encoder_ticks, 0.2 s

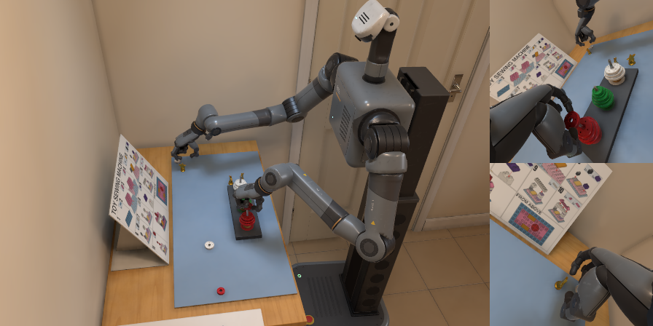R joints 21 27 -18 79 21 -57 18, 659 -289 73, -1 0 -100, 100 3 -1, 18, tips 17 22 108, 26 70 109, 6 44 75, -13 40 67. L joints -1 31 -43 128 6 -71 28, 431 72 123, 0 0 -100, -90 44 0, 16, tips 17 -24 108, 26 -68 109, 6 -45 66, -13 -42 58. Torso joints 757. Base. Camera 542 1134 1181, -7 -78 -63, -100 8 2
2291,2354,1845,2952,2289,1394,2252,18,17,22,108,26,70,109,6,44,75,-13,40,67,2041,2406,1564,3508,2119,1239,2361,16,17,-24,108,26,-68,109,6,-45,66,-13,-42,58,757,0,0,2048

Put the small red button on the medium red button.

2344,2339,1860,2821,2248,1444,2303,18,17,22,108,26,70,109,6,44,75,-13,40,67,2041,2406,1564,3508,2120,1239,2361,1,18,-26,106,26,-64,108,6,-45,66,-13,-42,57,757,0,0,2048
